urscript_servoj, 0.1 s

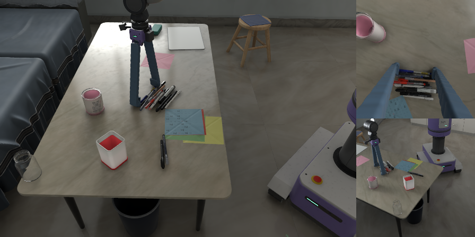R joints 56 82 34 0 63 15, 570 -814 499, 0 0 -100, -95 -32 0, 142. Torso joints 15. Camera 1172 7 1264, -52 -53 -68, -72 70 1
servoj([0.9848, 1.4384, 0.5987, -0.0015, 1.0998, 0.2623])
rq_move(64)
set_torso([0.015])

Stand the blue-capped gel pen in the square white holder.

servoj([0.9857, 1.4314, 0.6081, -0.0015, 1.0975, 0.2625])
rq_move(68)
